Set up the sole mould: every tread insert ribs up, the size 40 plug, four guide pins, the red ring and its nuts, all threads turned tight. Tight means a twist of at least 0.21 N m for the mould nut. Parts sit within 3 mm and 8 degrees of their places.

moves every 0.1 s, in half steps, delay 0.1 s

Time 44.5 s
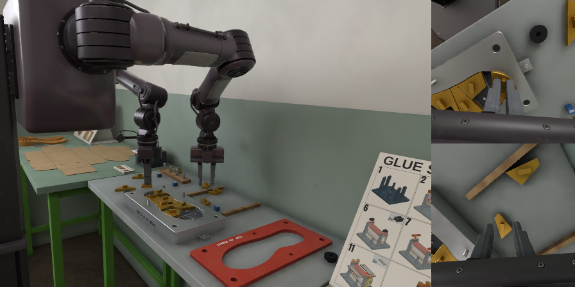C510 R494584506500600500600500508028e507481440 L445582500499600500489500599007e400488552

L506496485500484500500e523482497
Le510494497
hold
hold
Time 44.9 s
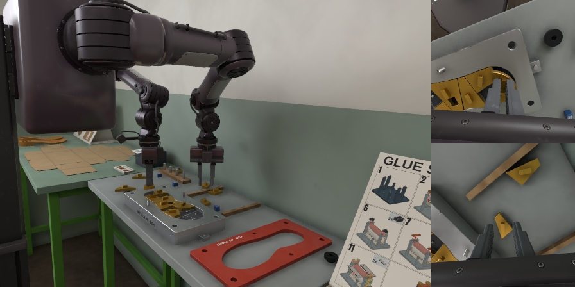C510 R493584506500600500600500508028e507481440 L447582498500600500479500598007e406485551

hold
hold
R500508487 L500506497
R500520477500502500500 L500512497
R499530473500504500500 L499518496
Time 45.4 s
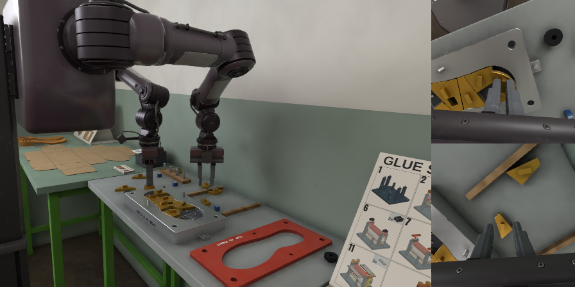C510 R493584505500600500600500508028e508481440 L447582498500600500479500598007e406486551

R499536476500504500500 L499522496499502498500
R499536483 L500522497
R498530491 L499520498
R499522496 L499514498
